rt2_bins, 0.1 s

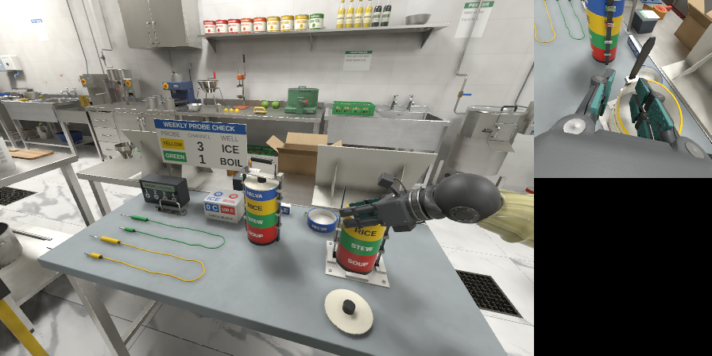R 584 -283 196, 67 45 -59, 54 -84 -3, 36. Head -6 26. Camera 142 -10 530, 89 -9 -44, -10 -99 0

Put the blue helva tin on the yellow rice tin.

0 126 125 136 126 130 130 173 128 128
